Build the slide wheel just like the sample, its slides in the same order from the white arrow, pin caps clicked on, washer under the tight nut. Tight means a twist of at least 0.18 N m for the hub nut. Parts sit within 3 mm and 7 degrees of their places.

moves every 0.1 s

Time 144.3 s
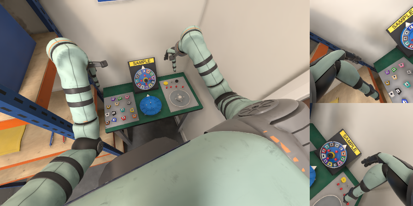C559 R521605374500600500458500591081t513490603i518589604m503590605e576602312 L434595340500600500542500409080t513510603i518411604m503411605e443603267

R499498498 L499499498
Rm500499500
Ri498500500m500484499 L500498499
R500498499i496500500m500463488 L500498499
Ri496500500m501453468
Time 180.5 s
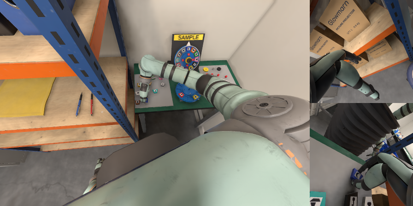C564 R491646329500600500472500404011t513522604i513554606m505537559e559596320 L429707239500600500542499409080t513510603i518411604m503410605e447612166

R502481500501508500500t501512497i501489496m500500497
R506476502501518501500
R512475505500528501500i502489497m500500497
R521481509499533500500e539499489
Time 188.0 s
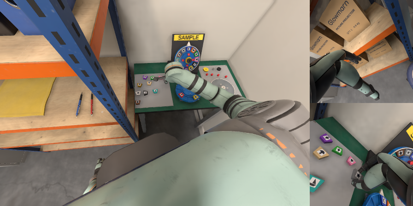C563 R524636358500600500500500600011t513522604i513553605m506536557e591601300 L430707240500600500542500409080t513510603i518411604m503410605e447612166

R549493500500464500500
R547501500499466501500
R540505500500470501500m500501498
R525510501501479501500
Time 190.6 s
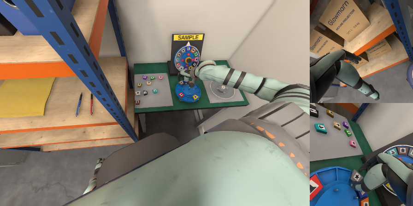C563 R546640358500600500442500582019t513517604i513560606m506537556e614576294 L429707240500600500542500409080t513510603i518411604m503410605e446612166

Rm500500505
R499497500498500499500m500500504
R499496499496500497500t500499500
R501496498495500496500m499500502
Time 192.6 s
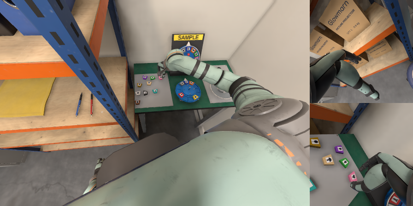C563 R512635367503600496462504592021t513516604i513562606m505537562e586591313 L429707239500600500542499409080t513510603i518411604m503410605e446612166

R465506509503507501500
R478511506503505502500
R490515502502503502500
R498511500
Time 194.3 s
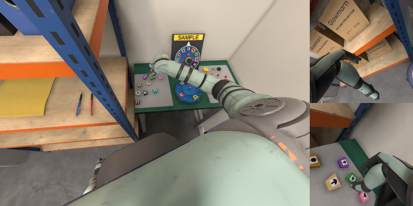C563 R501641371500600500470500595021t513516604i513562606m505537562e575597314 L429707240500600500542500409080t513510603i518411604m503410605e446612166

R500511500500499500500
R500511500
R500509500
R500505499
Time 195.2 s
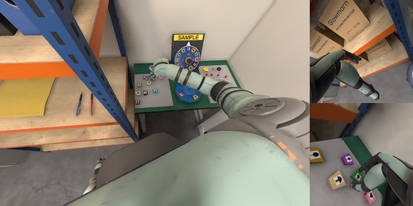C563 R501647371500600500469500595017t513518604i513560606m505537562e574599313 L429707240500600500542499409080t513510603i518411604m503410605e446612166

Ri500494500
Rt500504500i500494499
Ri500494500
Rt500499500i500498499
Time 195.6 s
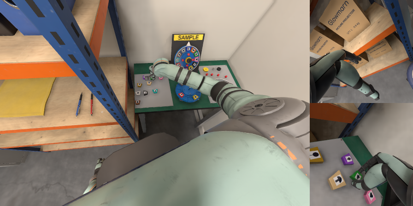C563 R501647371500600500469500595012t513521604i513555606m505537562e574599313 L429707240500600500542499409080t513510603i518411604m503410605e446612166

Rt500503499i501495498
Rt500508498i501492497m500500497
Rt501512497i501491497
hold
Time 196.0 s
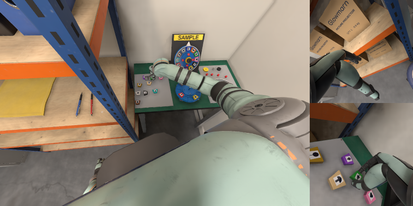C563 R501647371500600500469500595011t513521604i513553605m505537560e574599313 L429707240500600500542499409080t513510603i518411604m503410605e446612166

R501492499500498500500m500500497
R501483499500495500500
R507475498500488500500t501510498i501491498m500500497
R518470495500478500500
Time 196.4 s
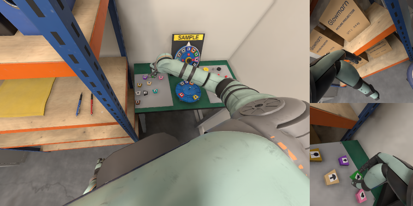C563 R504639370500600500456500590011t513522604i513554605m505537557e578595315 L429707239500600500542499409080t513510603i518411604m503410605e447612166

R530476491499470500500m500500498
R542488489499466500500i502490497m500500498
R548495488499465501500
R550497487499465501500m500500498
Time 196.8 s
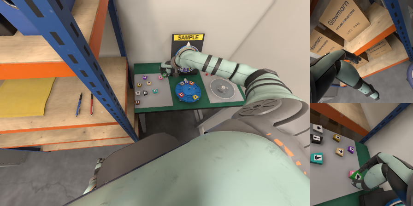C563 R522635365501600500417501556011t513522604i513554605m505537555e598580312 L429707240500600500542500409080t513510603i518411604m503410605e446612166

R550498488500465500500
R549498489500465500500
R549498489499465500500m500501499
R549498488499465500500
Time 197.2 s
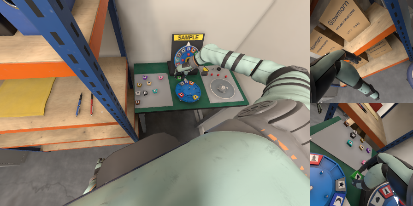C563 R544635360501600501400501506011t513522604i513554605m505537553e608570307 L429707240500600500542500409080t513510603i518411604m503410605e446612166

R548498487499465501500
R548498487499465500500
R545501489499467499500
R538506490499471499500
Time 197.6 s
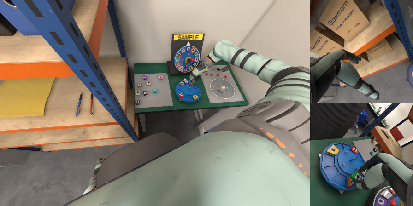C563 R564635355500600501410500457011t513522604i513554605m505538553e610569305 L429707240500600500542500409080t513510603i518411604m503410605e446612166

R526510493499478499500
R513513496500487499500
R504511498500494499500
hold
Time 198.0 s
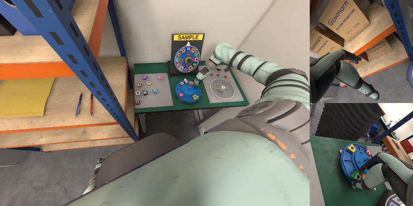C564 R569641354500600500418500442011t513522604i513554605m505538553e608572306 L429707239500600500542500409080t513510603i518411604m503410605e446612166

R500499499
hold
hold
Rt501505499i500495499
Rt500499500i500499500
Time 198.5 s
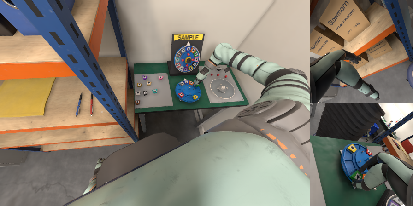C563 R570641354500600500418500442012t513522604i513554605m505538553e608572306 L429707240500600500542500409080t513510603i518411604m503410605e446612166

Ri500501500
Rt500498500i501502500
Rt500498500i500502500
Rt500497500i500503500
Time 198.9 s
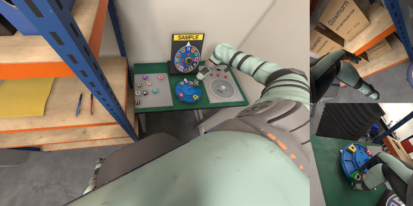C563 R570641354500600500418500442015t513519604i514556605m505538553e608572306 L429707240500600500542500409080t513510603i518411604m503410605e446612166

Rt500497500i500505500m500499503
Ri500505500m500500505
Rm500500505
Ri499502500m500500505
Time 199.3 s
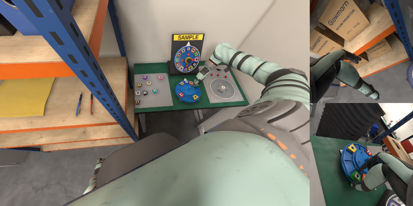C563 R570641354500600500418500442020t513517604i513561605m505537557e608572306 L429707240500600500542500409080t513510603i518411604m503410605e446612166

R500498499499500501500m500500504
R500497500498500503500m500499504
R499496499497500504500m500500502
R497495497497500505500
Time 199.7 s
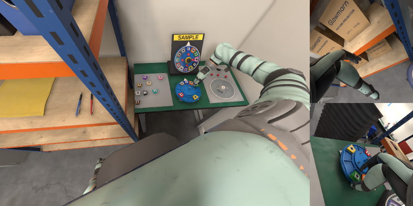C563 R570640354496600497419495442020t513517604i513562605m505537562e607573306 L429707240500600500542500409080t513510603i518411604m503410605e446612166

R494495496497500505500m500500501
R492497494497500504500
R492498494498500502500
R495498495
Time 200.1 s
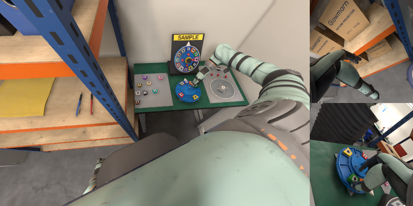C563 R567639352490599493419488443020t513517604i513562605m505536562e607573306 L429707240500600500542500409080t513510603i518411604m503410605e446612166

R498496498
R500493500
R499487499501502499500
R496479498501505498500
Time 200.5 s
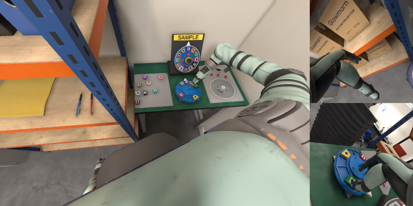C564 R566637352491599494418489444020t513517604i513562605m505536562e608572306 L429707239500600500542500409080t513510603i518411604m503410605e446612166

R488478498501513497500
R475483496500524497500
R465489494499531497500
R460495494499534497500
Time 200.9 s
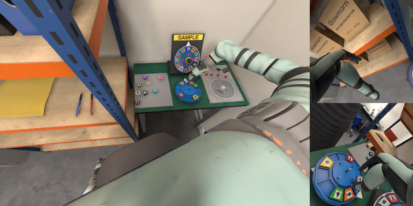C563 R556630351495600496404494473020t513517604i513562605m505536562e614565302 L429707240500600500542500409080t513510603i518411604m503410605e446612166

R458498494500535497500
R457498494501536498500
R458498494501535498500
R459498493501533499500
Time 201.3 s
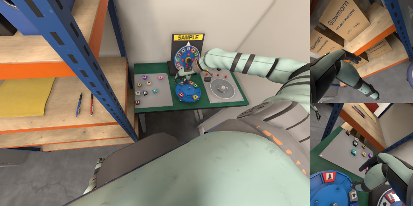C563 R539630348499600497403500526020t513517604i513562605m505536562e614560303 L429707240500600500542500409080t513510603i518411604m503410605e446612166

R458498492501532499500e490523507
R457498493501534499500e483549504
R457498496502536499500e472558506
R457499496503537500500e460559508
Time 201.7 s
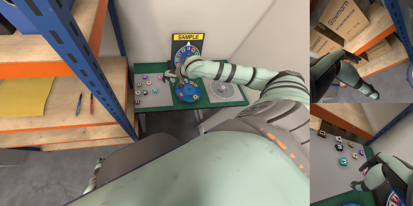C564 R520630346500600498429502570020t513517604i513562605m505536562e606577306 L429707239500600500542500409080t513510603i518411604m503410605e446612166

R460504496502536500500
R468514497502534500500
R478521497502529499500
R489522497501520499500
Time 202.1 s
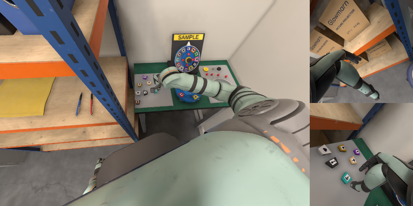C564 R507636344500600499471500596020t513517604i513562605m505536562e587599306 L429707239500600500542499409080t513510603i518411604m503410605e447612166

R497517498501511500500
R500508499501505500500
hold
hold
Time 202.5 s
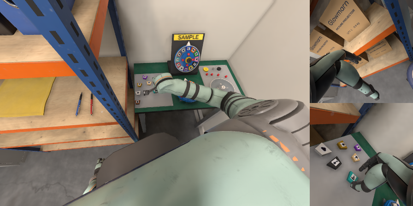C564 R506641344500600500482500598020t513517604i513562605m505536562e583603304 L429707240500600500542500409080t513510603i518411604m503410605e446612166

R500505500500499500500
R500512500
R500512499500499499500
R500509499
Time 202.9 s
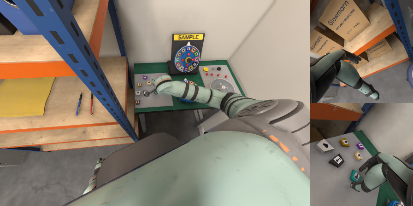C564 R506645344500600500480500598020t513517604i513562605m505536562e583604303 L429707239500600500542500409080t513510603i518411604m503410605e446612166

R500504500500499500500
hold
hold
hold
Rt500504500i500495500
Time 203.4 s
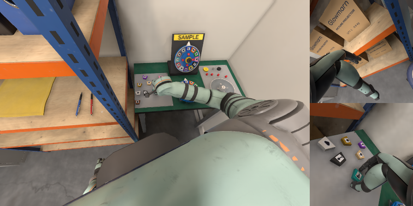C564 R506646344500600500480500598020t513517604i513562605m505536562e583604303 L429707240500600500542500409080t513510603i518411604m503410605e446612166

hold
Rt500504500i500494500
Rt500504500i500494500
Ri500494500
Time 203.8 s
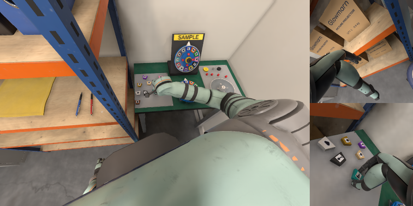C564 R506646344500600500480500598012t513521604i513556606m505536562e583604303 L429707240500600500542500409080t513510603i518411604m503410605e446612166

Rt500503500i501494500
Ri501496499
Rt500507498i501493497m500500498
Rt501511497i501490496m500500497
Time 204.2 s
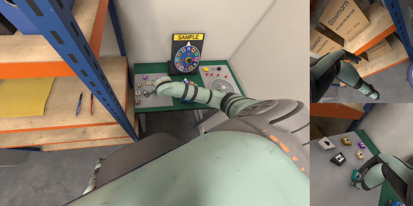C564 R506646344500600500480500598011t513521604i513554605m505537561e583604303 L429707240500600500542500409080t513510603i518411604m503410605e446612166

hold
R500494499500498500500t501511497i501490497m500500497
R500485499500495500500
R504477499500487500500m500500497e516480511
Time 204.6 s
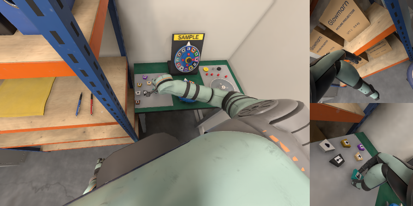C564 R506642344500600500473500596011t513522604i513554605m505537558e584602304 L429707239500600500542500409080t513510603i518411604m503410605e446612166

R510474499500477500500e530465514
R519477499500469501500
R528485499500465501500m500500498
R534492498499463500500
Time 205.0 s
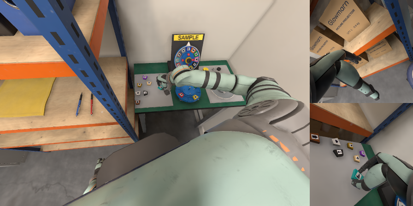C563 R515635344500600500432500573011t513522604i513554605m505537556e600584308 L429707240500600500542500409080t513510603i518411604m503410605e446612166

R536496497499462500500
R535498498499463500500m500500498
R534498499499466500500
R533499500500468501500
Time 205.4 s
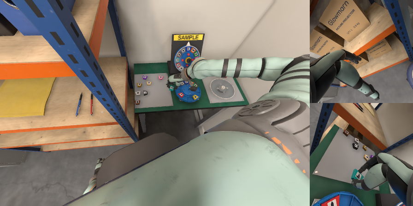C563 R531635343501600500404501527011t513522604i513554605m505537554e610560308 L429707240500600500542500409080t513510603i518411604m503410605e446612166

R531504500500468501500m500501499
R524508500500472501500
R513511499500481501500
R505511499499490500500
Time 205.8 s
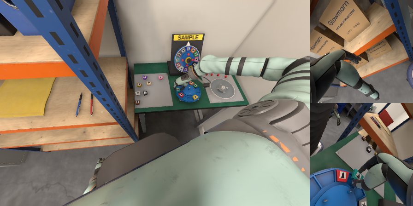C563 R539640343499600500400499492011t513522604i513554605m505538553e611560306 L429707240500600500542500409080t513510603i518411604m503410605e446612166

R501506500
hold
hold
Rt501509498i502491498
R499498499501500498500t500504499i500496499
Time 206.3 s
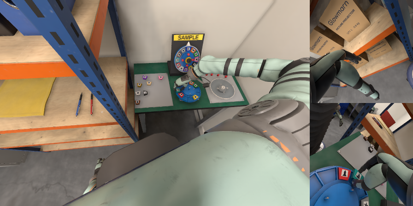C563 R540641343500600500400500490011t513522604i513554605m505538553e611562307 L429707240500600500542500409080t513510603i518411604m503410605e446612166

R498496499501500493500t500499500i500501500
R497495499501500488500
R498494499502500483500t500498500i500501500
R501493499502500479500t500498500i500502500
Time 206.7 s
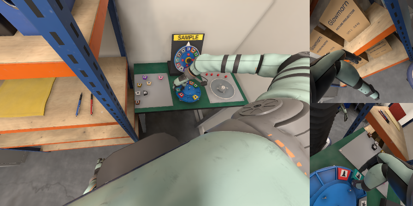C563 R540640343517599502402517490014t513520604i513556605m505538553e608559311 L429707240500600500542500409080t513510603i518411604m503410605e446612166

R505493500502500482500t500496500i500504500
R508495501502500488500i500504500
R507497500t500498500i500504500m500499504
R504498499i500503500m500500505
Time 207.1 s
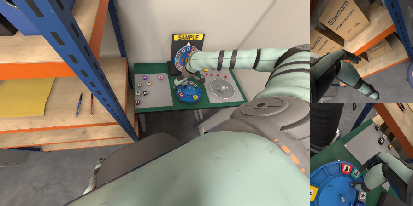C563 R543638343535593504407536491019t513517604i513560605m505537554e606557314 L429707240500600500542500409080t513510603i518411604m503410605e446612166

R501496499499500501500m500500505
R497492499499500504500m500500505
R486490498499500506500m500500504
R475491498499499506500m500499504
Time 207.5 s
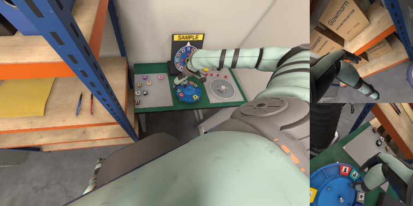C563 R541636343530595503405531491020t513517604i513562605m505537560e606557313 L429707240500600500542500409080t513510603i518411604m503410605e446612166

R461494498499498507500m500500502
R451497497499498507500
R447498497499498507500
R446498498499497508500
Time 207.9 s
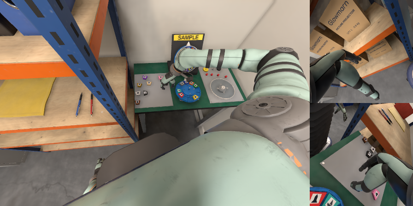C563 R521635342521598502403521487020t513517604i513562605m505537562e597565320 L429707240500600500542499409080t513510603i518411604m503410605e446612166

R446498497499497508500
R448498497500498507500
R454501497500498507500
R463506497499498508500
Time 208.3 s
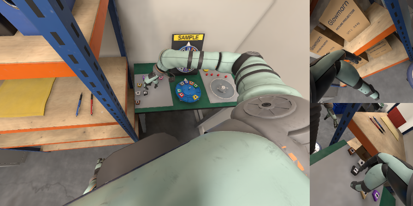C563 R500635342511599501402511483020t513517604i513562605m505537562e583574325 L429707240500600500542499409080t513510603i518411604m503410605e446612166

R478512498500499508500
R491516499500499507500
R498511499500499505500
R500503499501500502500
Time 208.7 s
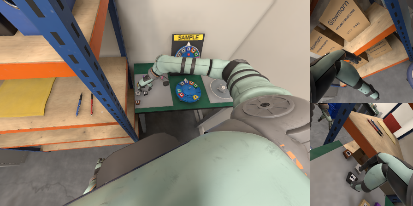C563 R491641341501600499402501481020t513517604i513562605m505537562e580581324 L429707239500600500542499409080t513510603i518411604m503410605e447612166

hold
hold
R500505499
R500511499500499500500
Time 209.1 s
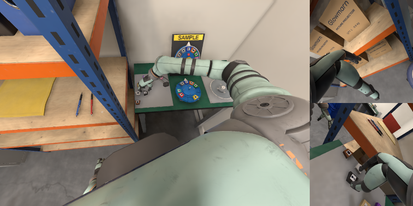C563 R491642341500600500402500481020t513517604i513562605m505537562e579582324 L429707240500600500542500409080t513510603i518411604m503410605e446612166

R500511500
R501508500500499500500
R501504499
hold
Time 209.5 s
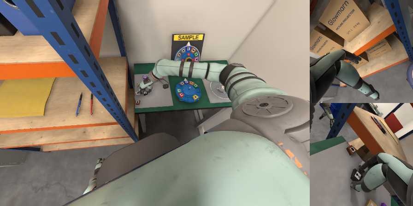C563 R491647341500600500402500480020t513517604i513562605m505537562e578584323 L429707240500600500542499409080t513510603i518411604m503410605e446612166

hold
hold
Rt500504500i500495500
hold
Rt500504500i500495500
